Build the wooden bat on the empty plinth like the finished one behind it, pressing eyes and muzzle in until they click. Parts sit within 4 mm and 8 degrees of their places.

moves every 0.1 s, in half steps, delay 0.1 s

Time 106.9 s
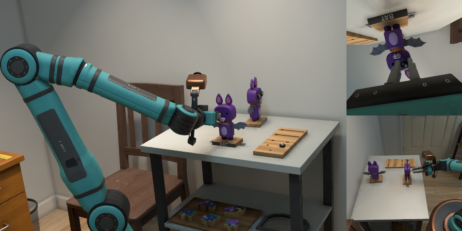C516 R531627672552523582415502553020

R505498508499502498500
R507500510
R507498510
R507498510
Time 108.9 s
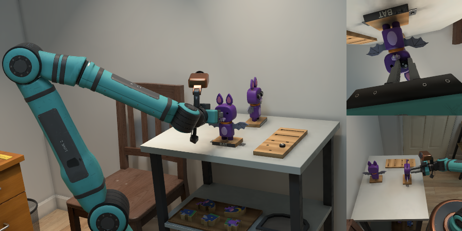C516 R533628676553524581416503554020

hold
hold
hold
hold
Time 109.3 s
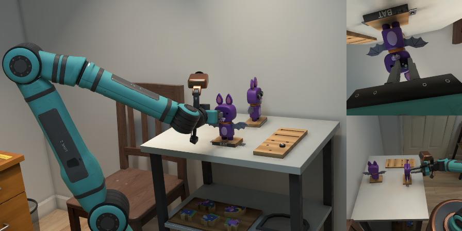C516 R533628676553523581416503554020

R497500499
hold
hold
hold
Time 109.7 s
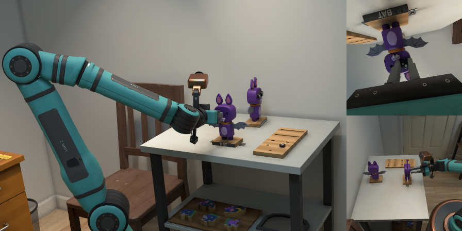C516 R533628676553523581416503554020

hold
R501498497498500501510
R501498497498500501506
hold
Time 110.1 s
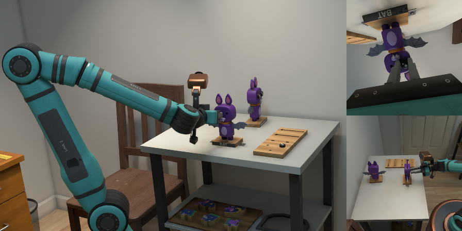C516 R533628676553523581416503554026

R499498498
hold
hold
hold
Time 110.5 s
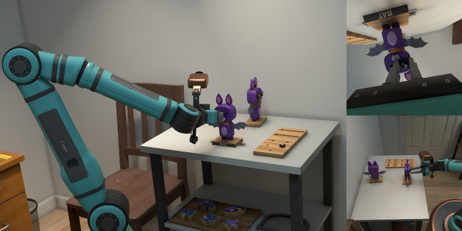C516 R533628676553524581416503554026

hold
hold
hold
hold
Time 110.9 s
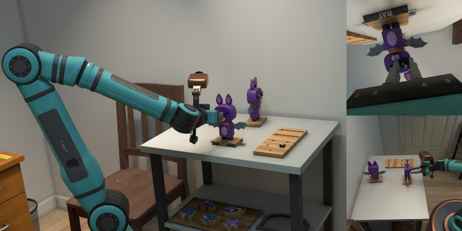C516 R533628676553524581416503554026

hold
hold
hold
hold
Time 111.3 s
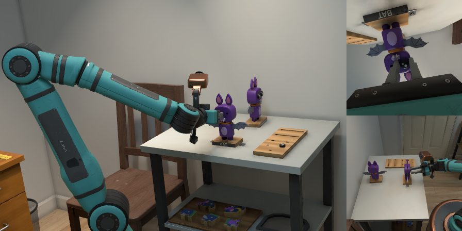C516 R533628676553524581416503554026

hold
hold
R498498497
R492496488
R488490474501502497500
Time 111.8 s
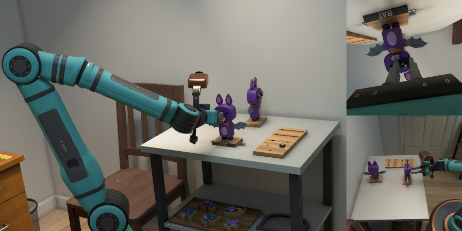C516 R533628676553524581416503554026

R497470452498512489500
R514452434493524478500
R542444432482536466500
R563448442474546460500
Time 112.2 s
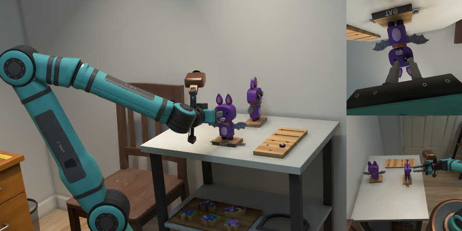C516 R533624669559522578419508559026

R579460453464550464500
R585470458458552473506
R587484462455550489500
R585496466454548504500
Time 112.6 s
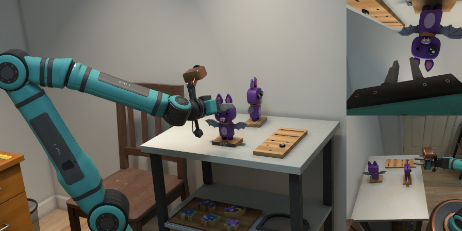C516 R544616660581519555442535573032

R582508468457544519500
R578514470463542527500
R574518471466540532500
R570520471467538534500
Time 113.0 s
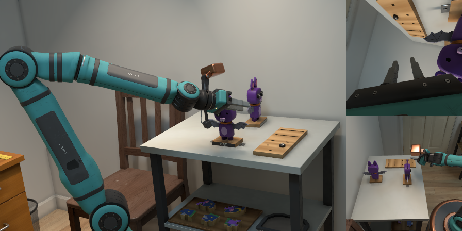C516 R559617655590535525459552575032

R563524473464532536500
R557528477464526540500
R549532480465518545500
R543534481468512550500
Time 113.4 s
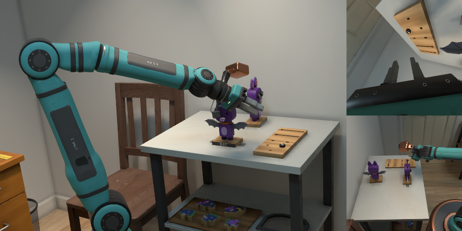C516 R570621651583556498462559571032

R538536485473506554500
R533538488478504558500
R528538491485500560500
R523538492490496562500
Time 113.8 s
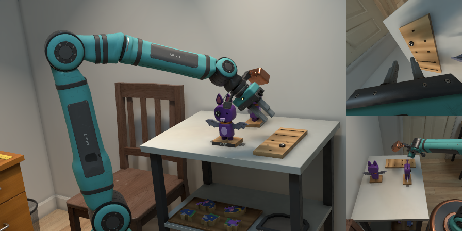C516 R577628648562577482448557564032

R522538493496492560500
R520538494501490559500
R521542496505490559500
R521546496510488558500
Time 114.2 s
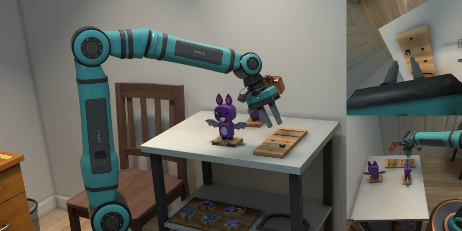C516 R582635647531593480428537559032

R521552496511488553500
R518552495512490544500
R512548497508494531500
R507538496506498520500
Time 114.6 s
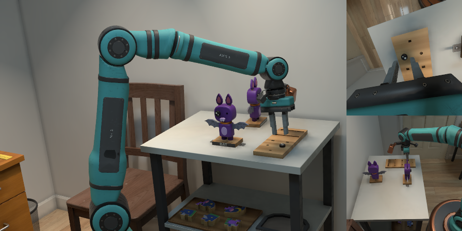C516 R586644646502599487417509555032

R501522497501500509500
hold
hold
hold
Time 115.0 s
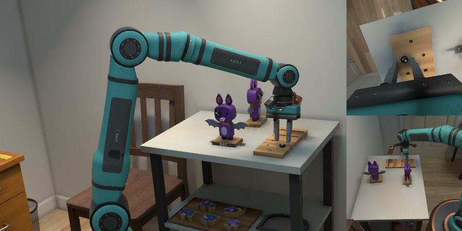C516 R587649646493599489416500554032

hold
R498508497
R497518495500498500500
R495524496
R496522498
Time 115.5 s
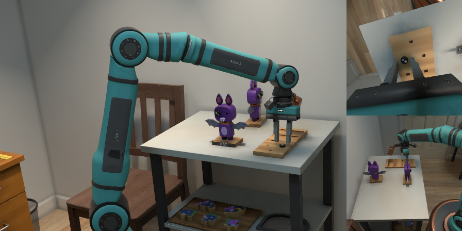C516 R587651646493599489416500554032

R496512498
hold
hold
R499498498500500500468
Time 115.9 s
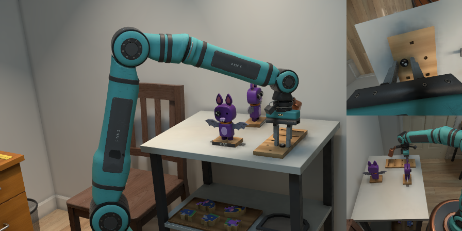C516 R586654645493599489416500553032

hold
hold
R497498499
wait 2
R497488499
R497476499499500498500
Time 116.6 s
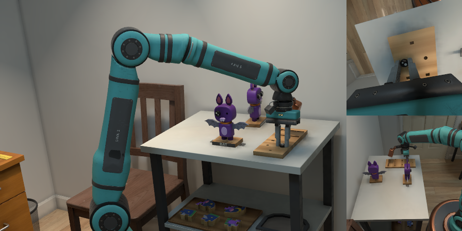C516 R586654645493599489416500553020

R499456498498502494500
R501442497497504485500
R501430497495506470500
R501426497492510455500
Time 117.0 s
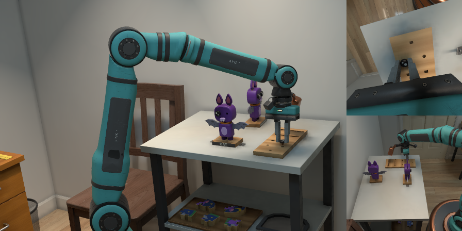C516 R587648645495599488416503554020

R501430497493512445500
R499436498493512442500
R499444498497510440500
R496448501499510441500
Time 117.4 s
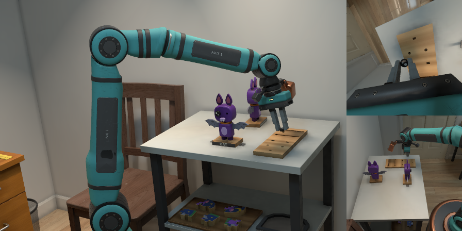C516 R587637645522596483424528559020

R491448501504508440500
R487448502509506441500
R482450505514502441500
R476452506518498443500
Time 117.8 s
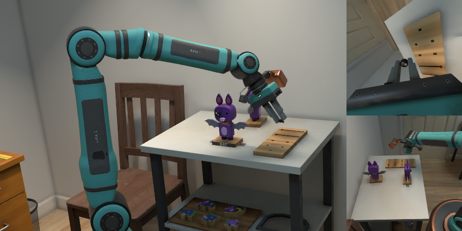C516 R586628645553583482442551563020

R468454509521494445500
R461456509525490447500
R454462514529484453500
R446468516531478456500
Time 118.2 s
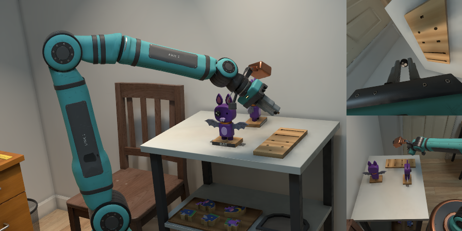C516 R582621647577563492459559569020

R438476519530472461500
R434482519528468462500
R429490520529466464500
R428494521535464465500
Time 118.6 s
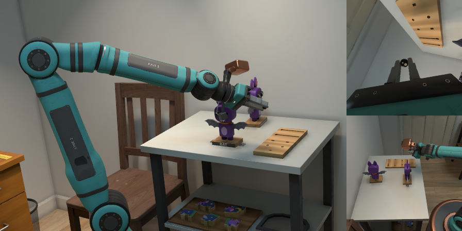C516 R572616650590542514462557573020

R427502524540462474500
R424508526547460484500
R423516529549456499500
R424522531549452509500
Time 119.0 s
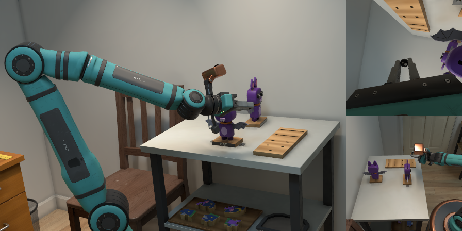C516 R560616654589520540455547576020

R425528532545448521500
R427532534540448529500
R431536538531452532500
R443536540521460529500
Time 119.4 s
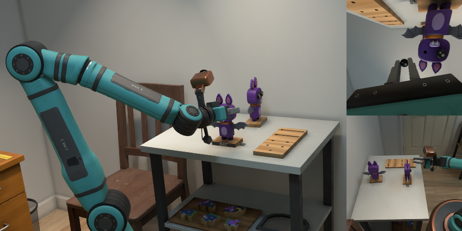C516 R546620659572511568431522569020

R461528540513470520500
R483518535506480513500
R496508524
hold
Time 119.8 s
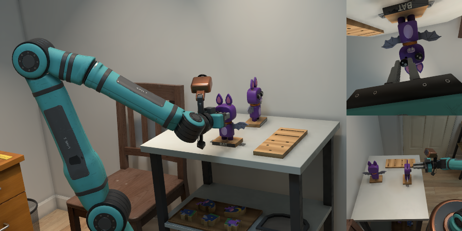C516 R539626666556513582417505556020

R498498501501498502500
hold
hold
R502498499
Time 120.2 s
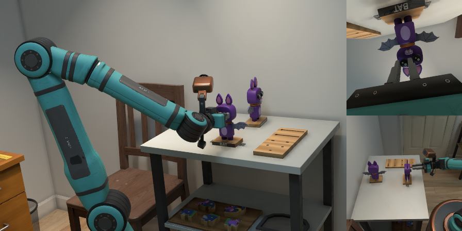C516 R539626668554513583416503554020

R503498501
R506498506
R507498507
R507498510
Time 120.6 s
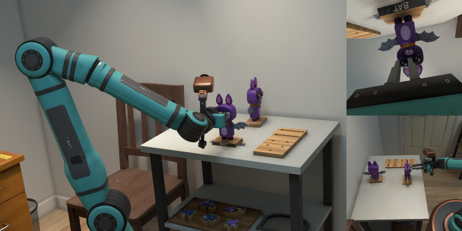C516 R539626668554513583416503554020

R507498510
R505498508
R505498508498500501500
R504496507497500502500
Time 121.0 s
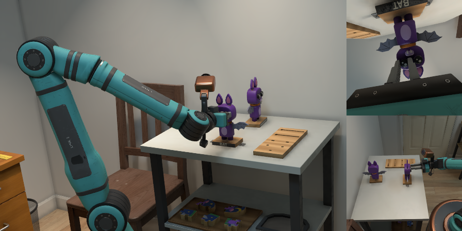C516 R541626670554513583416503554020

R504496507495500503500
R504494507493500504500
R504496507493500504500
R504496507
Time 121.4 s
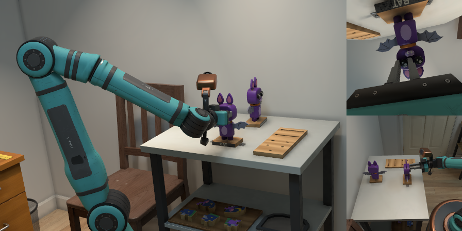C516 R542626672553517583416503554020

hold
hold
R498500497502502499500
R496500493505502497500
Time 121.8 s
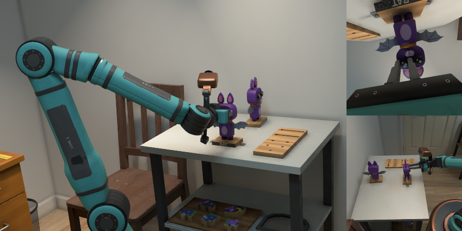C516 R542626672553519583416503554020

R493500490507500496500
R492500488508500495500
R495500492507500496500
hold
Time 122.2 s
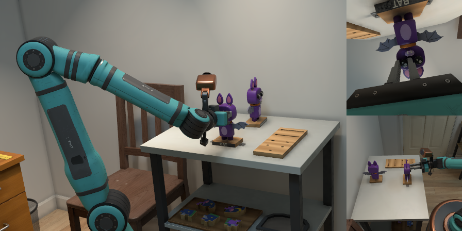C516 R541626671554515583416503554020

hold
hold
R499498498500500500510
R499498498500500500506
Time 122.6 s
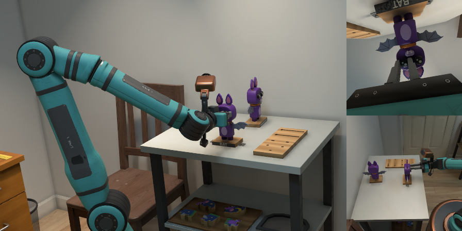C516 R541626671554513583416503554022

hold
hold
hold
hold
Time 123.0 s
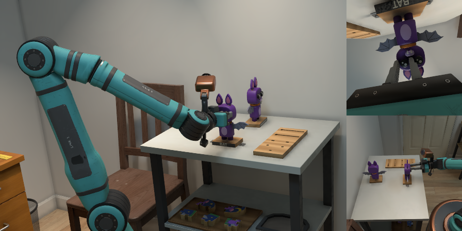C516 R541626671554513583416503554026

R492496488
R486492478
R478476462499504496500
R473456455500506488500
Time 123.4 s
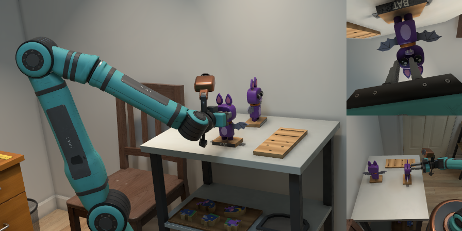C516 R540626669554513583416503554026

R474424457500508481500
R481402467499508477500
R489398479497506478500
R492408488497504481540
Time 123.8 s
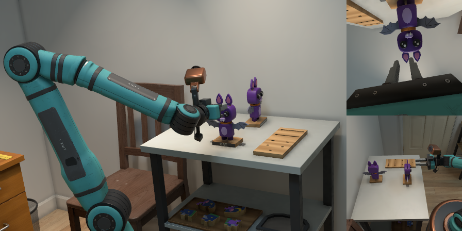C516 R536613662559508580419512558026

R497432492497502485540
R499450496500500488540
R501474497501500494540
R501488497501500497538
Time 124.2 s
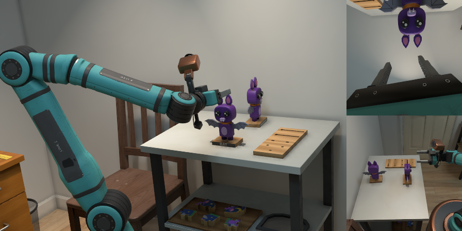C516 R535602661560504580421520558083

hold
hold
hold
hold
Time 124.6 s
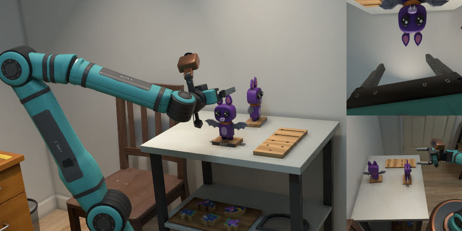C516 R535601661560504580421520558110

hold
hold
hold
hold
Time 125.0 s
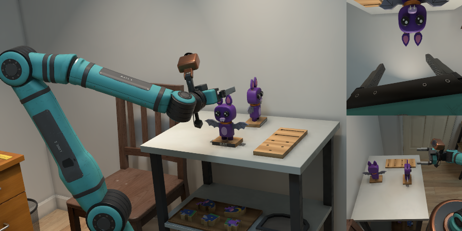C516 R535601661560504580421520558110

hold
hold
hold
hold
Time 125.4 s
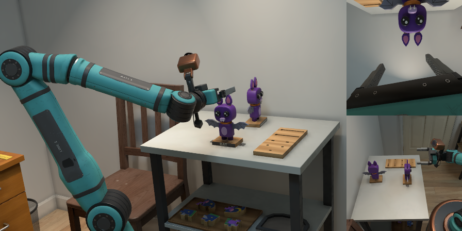C516 R535601661560504580421520558110

done
